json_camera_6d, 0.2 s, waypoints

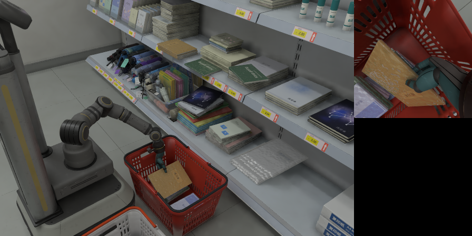R -64 293 1767, 51 83 -23, -35 44 83, 3, tips 14 32 103, 19 48 104, 4 49 104. Base. Camera 1378, 0 -83 -56
{"arm": {"position": [-0.064, 0.293, 1.767], "rotation": [-0.785, 0.344, -0.516, -0.348, 0.444, 0.826], "gripper": 0.003, "thumb": [0.014, 0.032, 0.103], "index": [0.019, 0.048, 0.104], "middle": [0.004, 0.049, 0.104]}, "base": [0.000, 0.000, 0.000]}

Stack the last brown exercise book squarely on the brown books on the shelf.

{"arm": {"position": [-0.061, 0.257, 1.735], "rotation": [-0.785, 0.343, -0.516, -0.340, 0.457, 0.822], "gripper": 0.000, "thumb": [0.018, 0.054, 0.091], "index": [0.016, 0.031, 0.096], "middle": [0.003, 0.043, 0.101]}, "base": [0.000, 0.000, 0.000]}
